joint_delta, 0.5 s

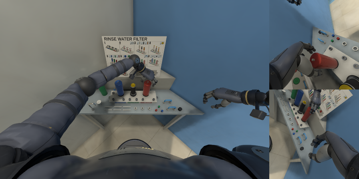R joints 35 115 -64 124 127 -27 -50, 343 -417 283, 0 0 -100, 79 61 0, 25, tips 15 27 125, 23 66 126, 7 67 126, -10 41 66, -21 39 60. L joints 65 4 -72 58 91 -64 -70, 564 -104 194, 16 -7 -99, 34 94 -1, 72, tips 15 -3 125, 24 -91 126, 6 -90 125, -10 -41 66, -21 -39 59. Torso joints 886. Base. Head 0 55. Camera 123 0 737, 57 0 -82, 0 -100 0

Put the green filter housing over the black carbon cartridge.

R500501501501500500501500t500500500i500501500m500500500r500500500l500500500 L523648510680484503620501t500500500i500500500m500500500r500500500l501500500 B500500500
